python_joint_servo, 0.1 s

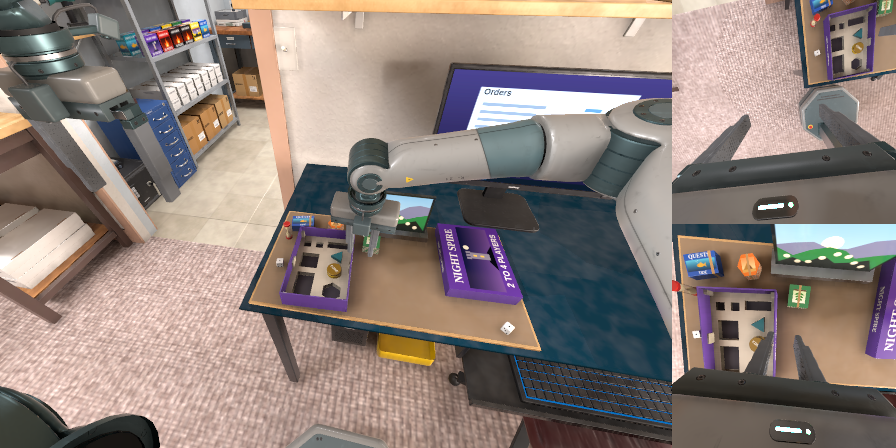R joints 98 12 -102 108 -95 78 -81, 547 39 102, 17 1 -99, -4 -100 -2, 37. L joints 153 70 -125 123 120 -101 50, 402 402 338, 0 0 -100, 0 -100 0, 128. Torso joints 609. Base. Camera 135 19 587, 70 14 -70, 19 -98 0
right.servo_j([1.713, 0.212, -1.782, 1.879, -1.666, 1.357, -1.415])
right.gripper.move(0.037)
left.servo_j([2.666, 1.218, -2.176, 2.149, 2.093, -1.760, 0.870])
left.gripper.move(0.128)
torso.move(0.609)
base.move(0.000, 0.000, 0.000)

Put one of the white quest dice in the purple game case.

right.servo_j([1.721, 0.389, -1.802, 2.030, -1.649, 1.352, -1.299])
left.servo_j([2.666, 1.219, -2.176, 2.149, 2.092, -1.761, 0.869])
